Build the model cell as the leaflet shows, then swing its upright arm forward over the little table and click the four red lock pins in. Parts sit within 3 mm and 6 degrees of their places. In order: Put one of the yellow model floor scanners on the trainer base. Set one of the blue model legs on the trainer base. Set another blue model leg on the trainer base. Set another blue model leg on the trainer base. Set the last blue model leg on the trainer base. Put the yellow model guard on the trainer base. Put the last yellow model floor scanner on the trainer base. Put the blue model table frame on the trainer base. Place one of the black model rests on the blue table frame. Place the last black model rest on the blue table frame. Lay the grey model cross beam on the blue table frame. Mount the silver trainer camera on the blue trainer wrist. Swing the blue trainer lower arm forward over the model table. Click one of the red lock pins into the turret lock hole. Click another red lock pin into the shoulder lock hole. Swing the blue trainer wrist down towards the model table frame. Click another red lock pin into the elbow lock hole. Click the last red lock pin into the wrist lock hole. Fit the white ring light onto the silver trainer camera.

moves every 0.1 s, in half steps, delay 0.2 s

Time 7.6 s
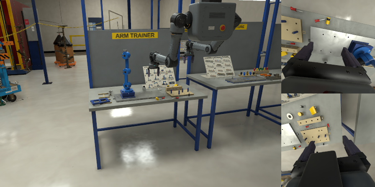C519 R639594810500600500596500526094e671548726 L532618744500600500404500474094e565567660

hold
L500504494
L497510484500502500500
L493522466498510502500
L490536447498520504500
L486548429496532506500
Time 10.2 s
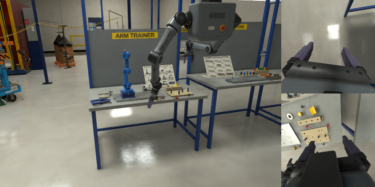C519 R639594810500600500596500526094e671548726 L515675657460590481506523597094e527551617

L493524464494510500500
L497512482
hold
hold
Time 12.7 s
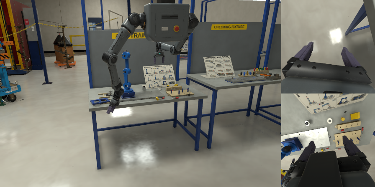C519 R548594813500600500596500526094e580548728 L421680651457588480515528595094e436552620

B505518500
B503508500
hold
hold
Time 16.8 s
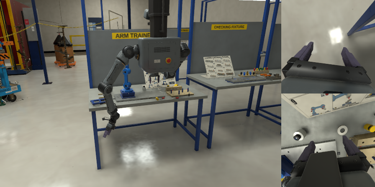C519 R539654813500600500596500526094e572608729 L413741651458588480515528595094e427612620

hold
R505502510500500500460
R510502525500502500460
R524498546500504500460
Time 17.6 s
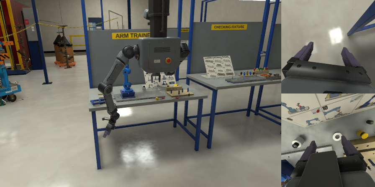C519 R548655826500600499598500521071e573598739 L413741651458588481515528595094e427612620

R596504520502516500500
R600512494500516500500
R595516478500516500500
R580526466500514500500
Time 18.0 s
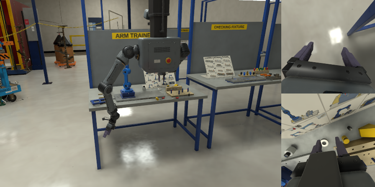C519 R568655831500600500600500509048e582597742 L413741651458588481515528595094e427612620

R561534463500510500500
R538534473
R517526487500502498500
R504512496
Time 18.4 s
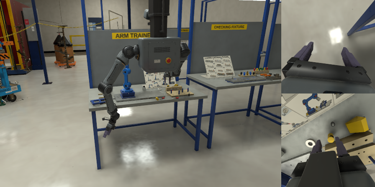C519 R582662824499600500600501501048e588606734 L413741651458588480515528595094e427612620

R500504498
hold
hold
R500510500
R500524498
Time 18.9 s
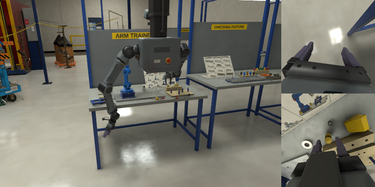C519 R583663824500600500600500501048e588607733 L413741651458588480515528595094e427612620

R500536498502500500500
R500542498
R500538498
R500528500
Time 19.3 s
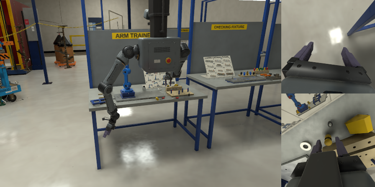C519 R583669823500600500600500501048e588607733 L413741651458588481515528595094e427612620

hold
hold
R502500500500500500460
R502502500500500500460
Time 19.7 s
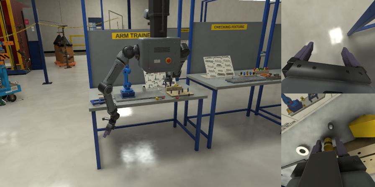C519 R583674823500600500600500501048e588607733 L413741651458588481515528595094e427612620

R500502500500500500460
hold
hold
R500498500500500500468
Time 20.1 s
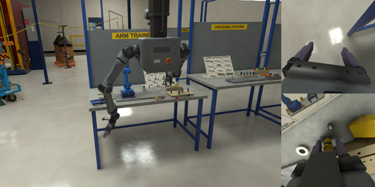C519 R583674823500600500600500501047e588607733 L413741651458588481515528595094e427612620

hold
R500500500
hold
hold
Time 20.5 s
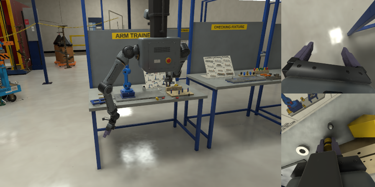C519 R583674823500600500600500500025e588607733 L413741651458588481515528595094e427612620

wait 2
R500488500
R496474498
R473460492
R444458482
R421472468
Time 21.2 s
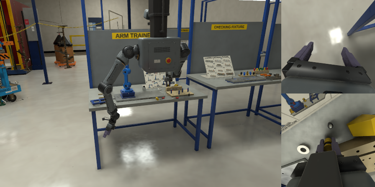C519 R582670823500600501600500500025e588608732 L413741651458588481515528595094e427612620

R408488453
R407498443
R409500439
R413500435
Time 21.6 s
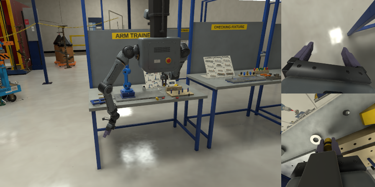C519 R564665815501600501600499501025e582614724 L413741651458588480515528595094e427612620

R414500431
R416500426
R420500426
R422498424
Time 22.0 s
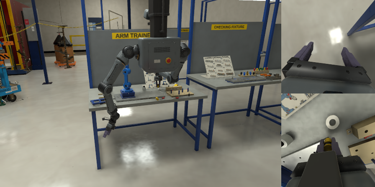C519 R545665800501600501600499500025e578619714 L413741651458588480515528595094e427612620

R424498422
R427498420
R427496418
R429496415
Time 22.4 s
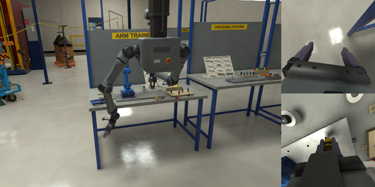C519 R528664783501600501600499500025e576623706 L413741651458588480515528595094e427612620

R431496415498500500500
R433496413
R435496411
R439500411
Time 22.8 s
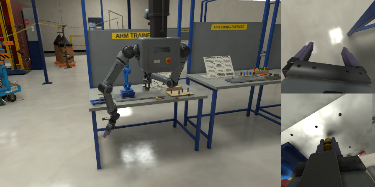C519 R515664766501600500600499500025e575624701 L413741651458588480515528595094e427612620

R441502410
R447510416
R454518425
R470520446
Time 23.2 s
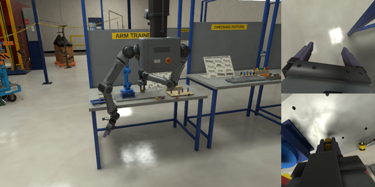C519 R499664744501600500600499500025e573625695 L413741651458588480515528595094e427612620

R483516469
R493508487
hold
hold
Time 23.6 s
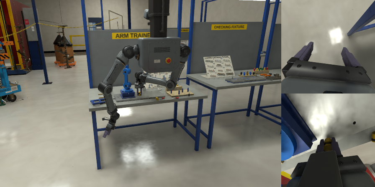C519 R494667734501600500600499500025e572626692 L413741651458588480515528595094e427612620

hold
hold
R500508500
R500514500502500500500
R500516500
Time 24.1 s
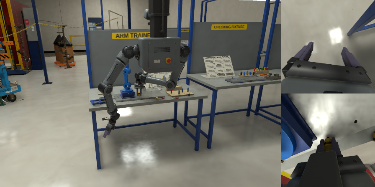C519 R494668734501600500600499500025e572626692 L413741651458588481515528595094e427612620

R502516500
R502518500
R504520498
R508518497500500498500
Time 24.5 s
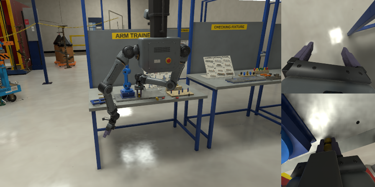C519 R494672733500600501600500500025e572626691 L413741651458588481515528595094e427612620

R512518495
R512518495498500496500
hold
hold
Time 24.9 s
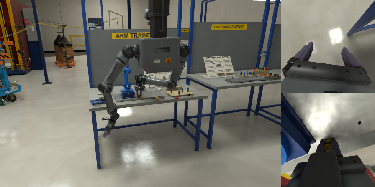C519 R493673733500600500600500501025e573626690 L412741651457588481515528595094e427612620

hold
R510512495500500498500
R506508498
R502504498500500500500
R500500500
R498498500
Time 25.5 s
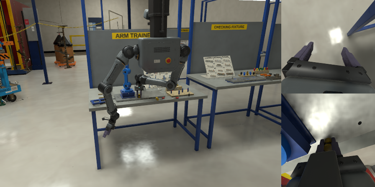C519 R493673733500600501600500501025e572626691 L413741651458588481515528595094e427612620

hold
hold
hold
R498498500500500500517
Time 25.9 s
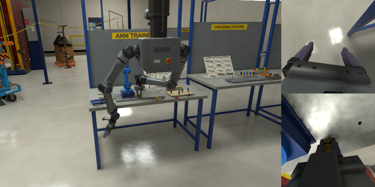C519 R493673733500600501600500501025e572626691 L413741651458588481515528595094e427612620

hold
hold
hold
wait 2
R502494500
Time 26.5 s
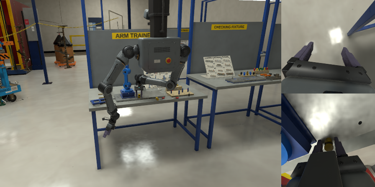C519 R493672733500600501600500501042e572626691 L413741651458588481515528595094e427612620

R502482500
R504462504502500502495
R509438511
R526434526508500505500
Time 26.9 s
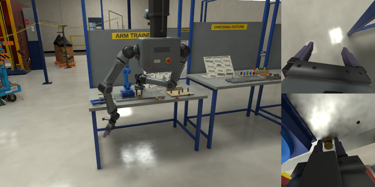C519 R494668734499600501600501501042e573626692 L413741651458588481515528595094e427612620

R552448548519500513500
R577468560527500516500
R591482559532498518500
R595490553533498515500
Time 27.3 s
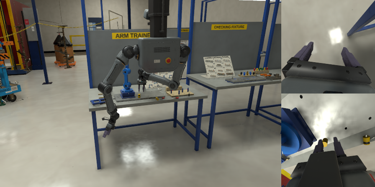C519 R504656743491599514600509501037e585627695 L413741651458588481515528595094e427612620

R596492544533500511500
R600492540531500508500
R605492536528500504500
R607494530522502498500
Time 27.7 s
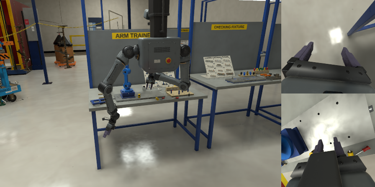C519 R525654754482591537598517506037e610627689 L413741651458588481515528595094e427612620

R608496523513504491500
R608498519503504488500 L498500500
R610498515497504486500
R609502509491506485500
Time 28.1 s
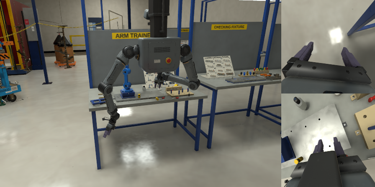C519 R549652760487587547599512506037e624623678 L413741651458589481515528595094e427612620

R611504509487506485500
R605510510485504487500
R593520507485504491500
R573526504490502495500
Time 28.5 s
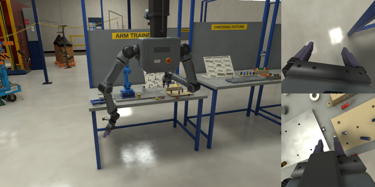C519 R573653762497592540600503502037e614626662 L413741651458588481515528595094e427612620

R544524504494502496500
R522516504496502498500
hold
R500502502
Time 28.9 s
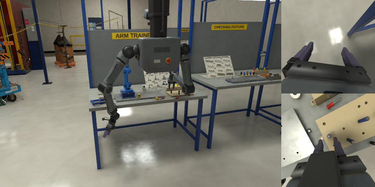C519 R584658763500594534600500501037e604627658 L413741651458588481515528595094e427612620

hold
hold
R500510504
R501522508
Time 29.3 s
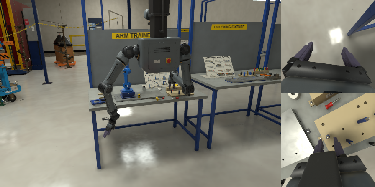C519 R584658763500594534600500500037e604627659 L413741651458588481515528595094e427612620

R499532512
R499538514
R501534514
R501526510
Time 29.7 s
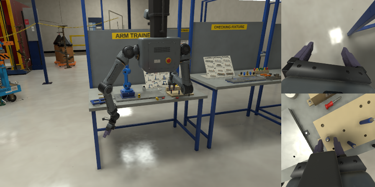C519 R584665765500594534600500500037e601628659 L413741651458588481515528595094e427612620

R500514504
hold
R500500500
R500500500500500500463
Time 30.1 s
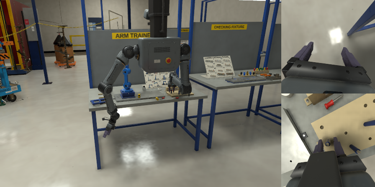C519 R585668767500594534600500500037e599628659 L413741651458588481515528595094e427612620

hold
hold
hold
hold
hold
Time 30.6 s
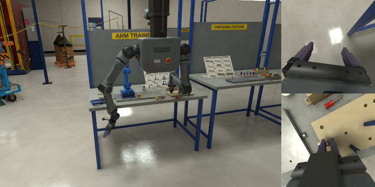C519 R585668767500594534600500500014e599628659 L413741651458588481515528595094e427612620

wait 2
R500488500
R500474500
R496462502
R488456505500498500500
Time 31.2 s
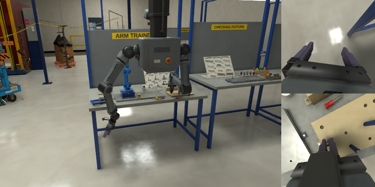C519 R585667766500594534600500500013e599628660 L413741651458588481515528595094e427612620

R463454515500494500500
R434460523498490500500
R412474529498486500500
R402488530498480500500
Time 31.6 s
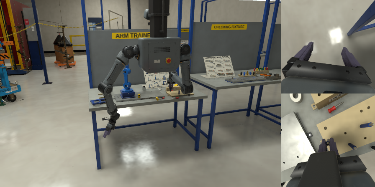C519 R581658768499594534600500502014e604628665 L413741651458588480515528595094e427612620

R396498526500478500500
R396500524500478500500
R397502522500476502500
R395502520500474502500
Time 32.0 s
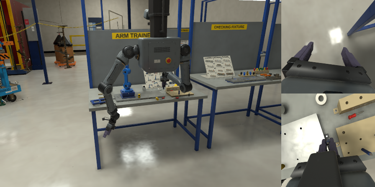C519 R557655775495594533598499518013e602629683 L413741651458588481515528595094e427612620

R393504519500476502500
R395504516500478502500
R395506514500478502500
R396508510500478500500
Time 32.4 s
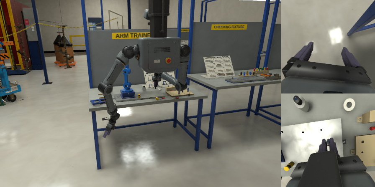C519 R534656779489594531594500535013e590628692 L413741651458588481515528595094e427612620

R408518505502484500500
R426528502502488502500
R454532500500492502500
R476526498
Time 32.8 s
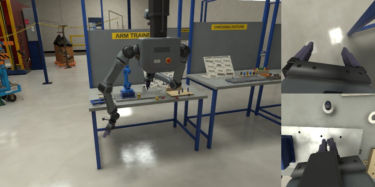C519 R513659781485594530588499548013e580626699 L413741651457588481515528595094e427612620

R492514499
hold
hold
hold
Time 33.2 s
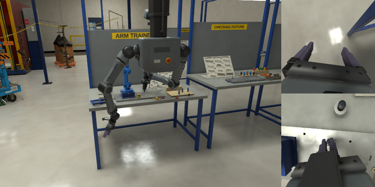C519 R508663781483594529587500550013e578625699 L413741651458588481515528595094e427612620

R500500500498500498500
R498500502
R496500504496500498500
R498500502496500498500
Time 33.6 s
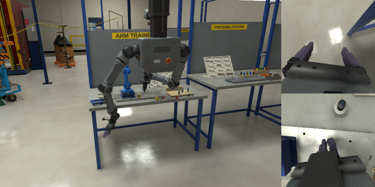C519 R508663780484595528587500550013e578625699 L413741651458588480515528595094e427612620

R500504500
R500510500
R500512500
R500512500
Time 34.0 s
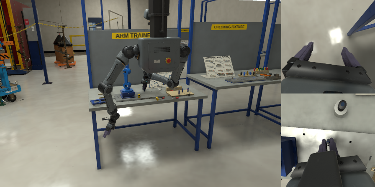C519 R508665781485595527587500550013e576625700 L413741651458588481515528595094e427612620

R500514498
R502514498
R502508498
R502508498
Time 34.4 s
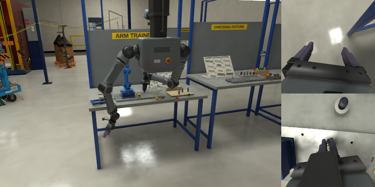C519 R508667781484595527587500550013e577625699 L413741651458588481515528595094e427612620

R502508498498500498500
hold
hold
R502506498500500500500
R502504498500500500518
